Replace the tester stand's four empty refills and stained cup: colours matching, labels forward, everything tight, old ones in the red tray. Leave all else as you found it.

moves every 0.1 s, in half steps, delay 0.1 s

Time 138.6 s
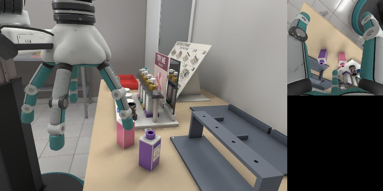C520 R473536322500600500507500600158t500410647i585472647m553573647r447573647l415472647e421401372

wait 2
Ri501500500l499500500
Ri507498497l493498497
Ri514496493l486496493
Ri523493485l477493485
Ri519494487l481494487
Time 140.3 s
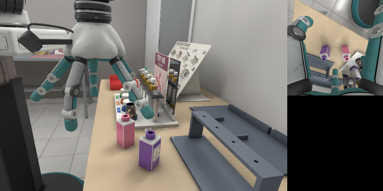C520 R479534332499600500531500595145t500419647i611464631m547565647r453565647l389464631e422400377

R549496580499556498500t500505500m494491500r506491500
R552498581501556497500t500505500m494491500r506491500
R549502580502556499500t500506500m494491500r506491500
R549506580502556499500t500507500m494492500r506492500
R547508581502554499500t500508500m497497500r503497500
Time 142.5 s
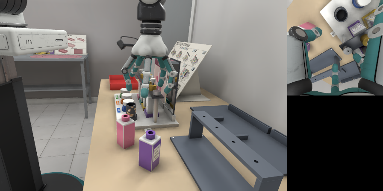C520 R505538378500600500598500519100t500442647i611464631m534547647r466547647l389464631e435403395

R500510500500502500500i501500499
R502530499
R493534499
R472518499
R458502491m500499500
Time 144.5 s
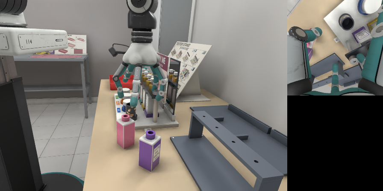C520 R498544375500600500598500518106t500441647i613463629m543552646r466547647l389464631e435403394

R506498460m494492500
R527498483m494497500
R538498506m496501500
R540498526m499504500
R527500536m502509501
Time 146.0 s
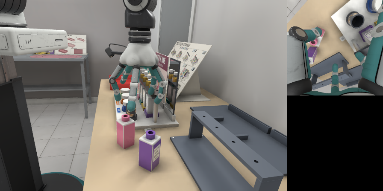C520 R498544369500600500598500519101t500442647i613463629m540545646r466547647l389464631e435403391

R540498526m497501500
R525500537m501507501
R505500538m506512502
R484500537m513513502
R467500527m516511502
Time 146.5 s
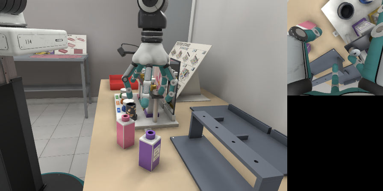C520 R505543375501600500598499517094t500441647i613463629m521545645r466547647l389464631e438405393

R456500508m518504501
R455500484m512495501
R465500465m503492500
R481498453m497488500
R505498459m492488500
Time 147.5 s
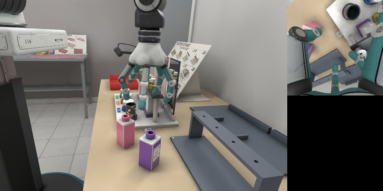C520 R504543371500600500598500519088t500441647i613463629m526530644r466547647l389464630e438405391

R503502510m510520503
Rm513519502
Rm511514500
R494498506m509508499
R492498518m503499499
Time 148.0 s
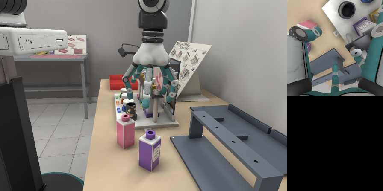C520 R506544374500600500598500518104t500441647i613463629m536553647r466547647l389464630e439406392

R484498525m498494500
R475498521m496493500
R464498506
R461498483m497494500
R466498464m496492500
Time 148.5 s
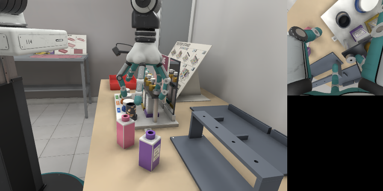C520 R500543378500600500598500518105t500441647i613463629m538553646r466547647l389464630e436403394

R480498452m492491500
R501498456m491494500
R524498478m495498500
R539498501m500502500
R539498522m502503500
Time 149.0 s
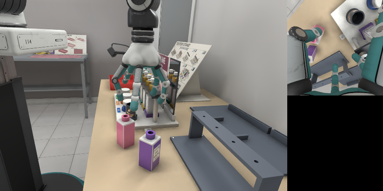C520 R500543369500600500598500518097t500441647i613463629m532544646r466547647l389464630e435404390

R527498533
R508500539m508507501
R487500535m510506501
R471500525m512503501
R459500509m510498500
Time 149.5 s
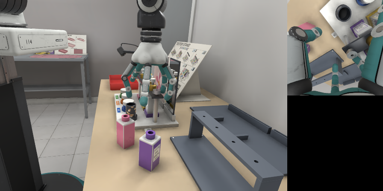C520 R505543376500600500598500517101t500441647i613463629m529552647r466547647l389464630e438405394

R457498485m505495500
R466498464m501494500
R482498455m497494500
R502498458m495494500
R524498478m496496500
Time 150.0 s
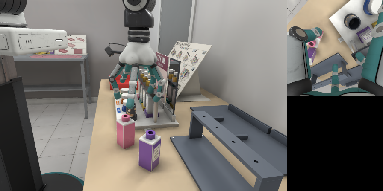C520 R497543371500600500598500519102t500441647i613463629m541546647r466547647l389464630e434402392

R538498502m495499500
R540498523m498502500
R531500535m501508501
R511502540m505514502
R487502539m511514502
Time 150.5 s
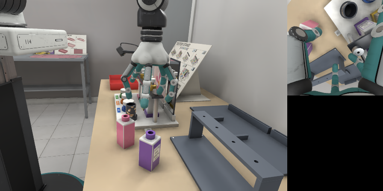C520 R506543373501600500598499518092t500441647i613463629m524540645r466547647l389464630e438405392

R468500529m512512501
R464500518m513503500
R476498506m509497500
Rm504494500
Rm497494500
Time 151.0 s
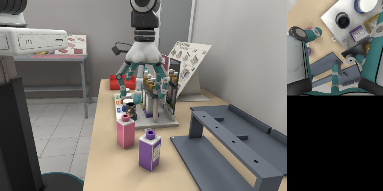C520 R500543378500600500598500518106t500441647i613463629m539554647r466547647l389464630e436403395

Rm495494500
R492500493
R477498479m496497500
R471498464m495497500
R484498454m493497500
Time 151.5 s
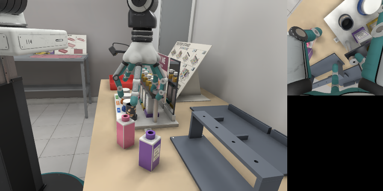C520 R498543376500600500598500519103t500441647i613463629m539548647r466547647l389464630e435403394

R502498458
R524498478
R538498502m501500500
R539498522m502501500
R528498535
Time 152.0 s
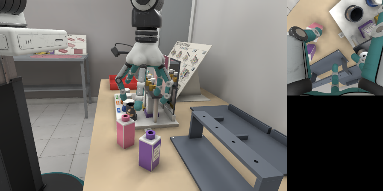C520 R503543370500600500598500518097t500441647i613463629m529544647r466547647l389464630e437405390

R508500539m507505500
R488500536m509504500
R471500525m509503500
R459498509m506498500
R459498484m503495500
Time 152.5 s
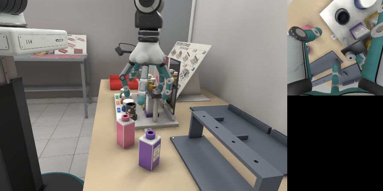C520 R502543378500600500598500518104t500441647i613463629m537552646r466547647l389464630e437404394

R466498464m500495500
R482500455m497496500
R501498461m497497500
R525498479m496499501
R538498502
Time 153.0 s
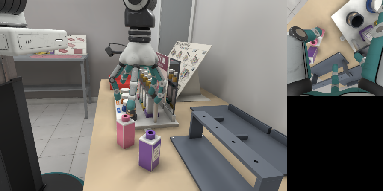C520 R498543369500600500598500518101t500441647i613463629m537546646r466547647l389464630e434403391

R538500523m497502500
R533500530
R522498520m506506500
R510490506m507504500
R502478499m503501500
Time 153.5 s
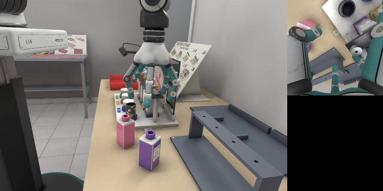C520 R507543373500600500598500518099t500441647i613463629m532547647r466547647l389464630e439406392

R499472498m501499500
Rm499499500
Rm499499500
hold
R499498498
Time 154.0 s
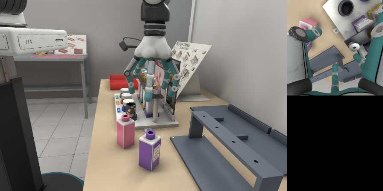C520 R507539373500600500598500518101t500441647i613463629m535548647r466547647l389464630e437404393

hold
Rm499499500r500499500
R500498504500498500500t500504500m497496500r502496500
R502498512t500508500m495494500r504493500
R504498516500496500500t500511500m494492500r506491500
R504498516500496500500t500511500m493491500r507491500
R504500516500496500500t500511500m493490500r508490500
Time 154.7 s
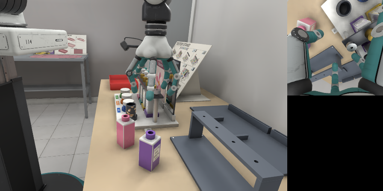C520 R508539375500600500598500520088t500448647i613463629m530542647r469541647l389464630e438405394

R504500516500496500500t500511500m493490500r508490500
R506498515500496500500t500512500m493490500r507490500
R503498514500496500500t500512500m493490500r507490500
R503498514500496500500m493490500r505494500
R503498514502496499500t500506500m497496500r504495500
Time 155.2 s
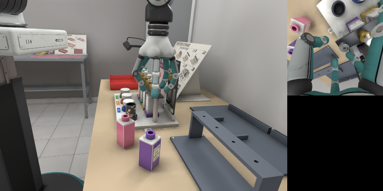C520 R510539379500600499597500524053t500466647i613463629m521529647r480528647l389464630e439405396

R504498516502496499500t500505500m497496500r503496500
R504500516500496500500t500507497i498500501m497496498r504495498l499500499
R505504513500496500500t500502500i499500500m499499500r501498500
R504510511500496500500m499499500l498499498
R502514508t500498501i501500499
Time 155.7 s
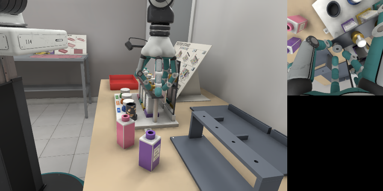C520 R511540384500600500596500527035t500475646i611464630m515521646r485521646l389464631e440406397

R499518503i501500500
R497514499i500500501l499500499
Ri500500501
hold
hold
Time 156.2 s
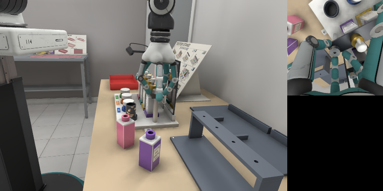C520 R512543385500600500596501528037t500473647i613463629m515522647r484521647l387463629e442407398

Rt500503500i501500499m499498500r502497500
Rt500505500m497496500r504495500
Rt500505500m497496500
Rt500505500m497496500r504495499
Rt500505500m497496500r504495499
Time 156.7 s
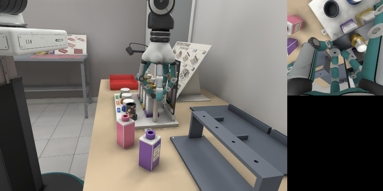C520 R512543385500600500596500528029t500478647i611464631m513519647r487518647l387463629e442407398

Rt500505500m497496500r504495500
Rt500501500m497495500r500499500
Rt500502499m499498499r502497499
Rt500507496i500500499m497495497r504494496l502501502
Rt500511494i497501503m495493495r507491494l506502505
R497492499i494502505
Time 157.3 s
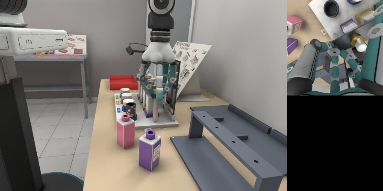C520 R512543385500600500596500528021t500481647i610465632m511515647r489515648l388464630e442407398

R496474497i494502505l506502505
R491460489i494502505l506502505
R480462468i494502504l506502505
R468476442500504500500t500511495i496501503m494493496r506491495l506502504
R453494416500506500500m494494496l506502504
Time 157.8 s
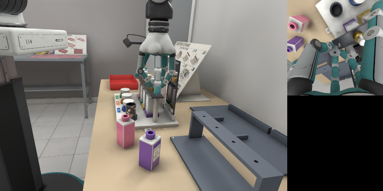C520 R509536380500600500596500528020t500482646i601468640m511514647r489515647l397467638e437404397

R445508400500506500500t500510495r506492495l507502504
R440522392500506500500r506491495l507502504
R442532391500506500500t500512494m494492495r507490494l507502504
R444542394500506500500t500513493m493491494r508489493l506502503
R448548403498506501500l505501502
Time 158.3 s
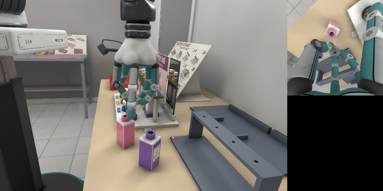C520 R495542352500600501597500522020t500482647i600468640m511515647r489515647l407470643e433403385

R459552418498504501500
R468556433
R476560449497502499500
R482566464
R489570476
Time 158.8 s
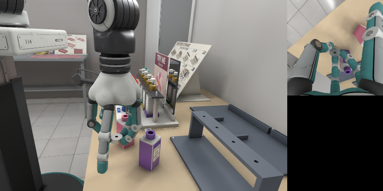C520 R486558333500600500598500519020t500482647i600468640m510514646r489515647l411471645e436412370

R493568488500502500500
R495554496
R497536499
R498516501t500512494m493492495l500501500
Rt500509495i499500500m495494496r506492495
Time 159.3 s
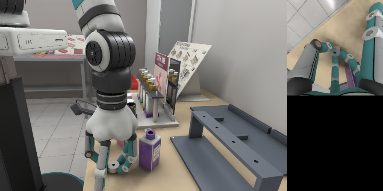C520 R485572330500600501598500518020t500482647i600468640m511514646r489515647l411471645e441423363

hold
Rm494494496
Rt500506498m496497498r504495498
Rt500501500m499499500r501499500
Rt500499500i499500501m501500500r500501500
Rm501501500
Rt500499499i500500501r499501499
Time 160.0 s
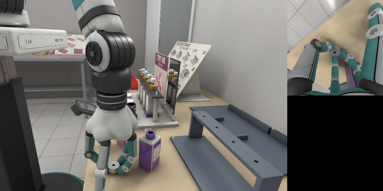C520 R485572330500600500598500518022t500480647i599468640m511515647r489515647l411471645e442423363

Rm501501500r499501500
Rt500496500i501500499m502504500r497504500l498499499
Rt500492500i505499497m505508500r495508500l489496494
Rt500489500i508498494m508512500r492512500l484494491
Rt500486500i509497493m508512500r490514500
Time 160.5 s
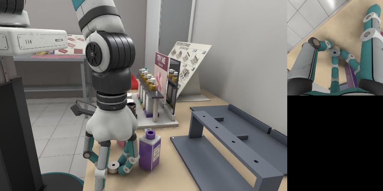C520 R485573331500600500598500518029t500477647i597468642m513518647r487518646l408471644e442424363

Rt500484500i512496490m507510500r489516499l488496491
Rt500483499m506508500r488516498l491497492
Rt500489500m506508500r491512499
Rt500492500i507498494m508511500r495506500l495499496
Rt500494501i504499496m510514500r497504502
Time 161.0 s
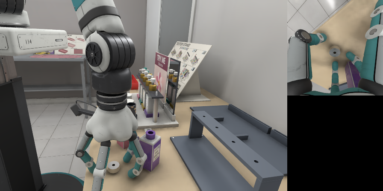C520 R485573331500600500598500518072t500454646i608465634m523532646r472539645l390464631e442424363

Rt500492500i504499496m512516499r497504501l499500499
Rt500491500m512516499r496506501
Ri502499498m506508500
Rm500500501r496505500
Rm497496501r497504500
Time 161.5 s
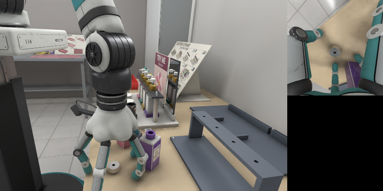C520 R485573331500600500598500518099t500444646i610465632m536550646r468544646l388464630e442424363

R498490501i504499496
R498466501r498502500
R498440505r500500501
R499416514r501499500
R497408527
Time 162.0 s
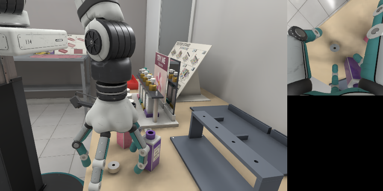C520 R485566331500600500598500518102t500442646i610464632m535548647r464549647l388464629e439419366

R498414542
R500428562500500500500
R501440584
R503448604
R504456619
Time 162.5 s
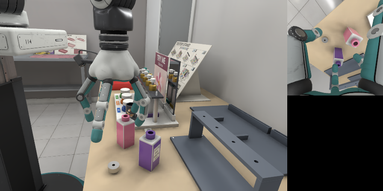C520 R485545345500600500598500518101t500442646i610464632m534548647r466547646l388464629e430403379

R506464627
R508468630
R510470629m500499500
R512470628
R512470628
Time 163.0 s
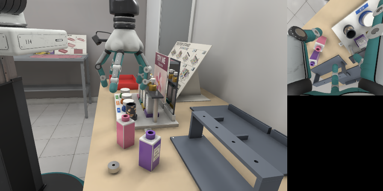C520 R487536376500600499598500518101t500442646i610464632m534548647r466547646l388464629e423395397

R510472629
R510474629
R511474631
R506476631
R504482631
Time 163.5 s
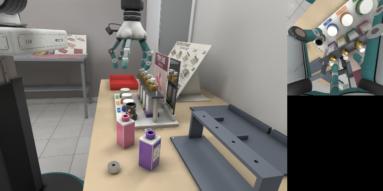C520 R490527415500600499598500518100t500442646i610465632m535547647r466547646l388464629e419392410

R502494627
R500510616
R499528606
R499546592
R499554576
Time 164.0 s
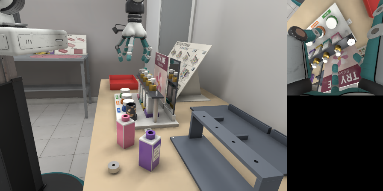C520 R490528448500600499598500518100t500442646i610465632m535547647r466547646l388464629e422395422

R498550554
R497536531
R497516511
R498504501
hold
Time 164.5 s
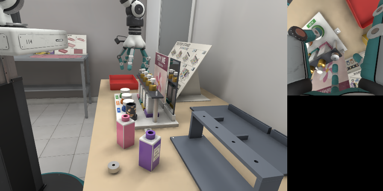C520 R490539461500600499598500518100t500442646i610465632m535547647r466547646l388464629e429400431

hold
R499514498
R497530502
R493524516
R487508530
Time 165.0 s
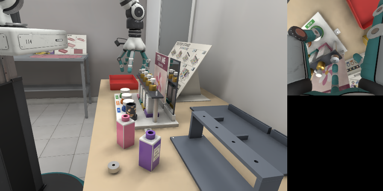C520 R490543461500600500598500518100t500442646i610465632m535547647r466548646l388464629e431402432

R472500532r501498500
R455498522r504495500
R450498505
R452498488r502492500
R476498470r500495500
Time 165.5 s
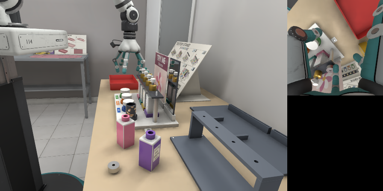C520 R482544468500600500598500519100t500442646i610465632m535547647r467549646l388464629e428401435

R506498460r499499500
R528498464r499501500
R539498476r498503500
R540500494r496508501
R535500513r496512501
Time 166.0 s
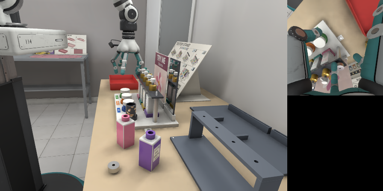C520 R484544460500600500598500518094t500442646i610465632m535547647r467537646l388464629e428401431

R521498530r500513501
R505496538r505512501
R480496534r509506500
R458496523r508500500
R450496505r505497500
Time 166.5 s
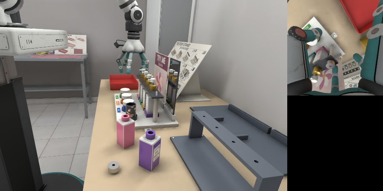C520 R487544467500600500598500518105t500442646i610465632m535547647r463554647l388464629e430403434

R455498488r504496500
R479500470r501495500
R506498462r499495500
R528498464r498497500
R540500473
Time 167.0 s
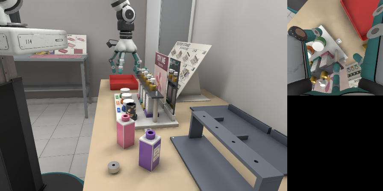C520 R480544463500600500598500519097t500442646i610464632m535547647r473546646l388464629e426400432

R542500493r490507501
R537500514r492514501
R524500530r493514501
R505498538r501515501
R480496534r507509500
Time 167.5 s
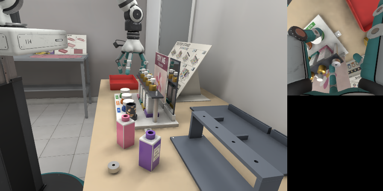C520 R488544461500600500598500517101t500442646i610464632m535547647r458541646l388464629e431403433

R459496525r509503500
R448498506r509497500
R452498488r507491500
R479498470r506492500
R506498460r501492500
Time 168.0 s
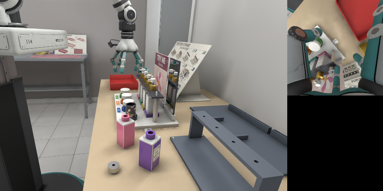C520 R480544467500600500598500519104t500442646i610464632m535547647r468555646l388464629e426400434

R528500464r499496500
R538500474r494501501
R542502493r489507502
R538502511r487514503
R527500528r487521503
